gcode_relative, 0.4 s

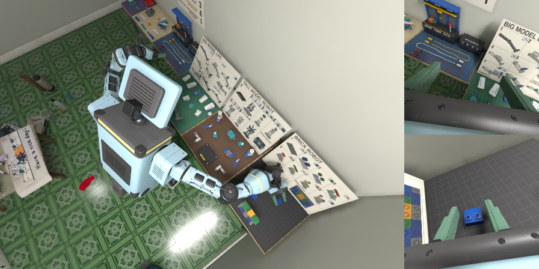R 331 -858 30, -39 -72 -57, -88 47 1, 48. L 555 301 322, 82 -1 -58, -1 -100 0, 110. Base. Camera 52 -530 1223, 25 25 -94, 64 -77 -4

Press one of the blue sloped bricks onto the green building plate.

T1 G91 G1 X0.3 Y-0.5 Z-5.8
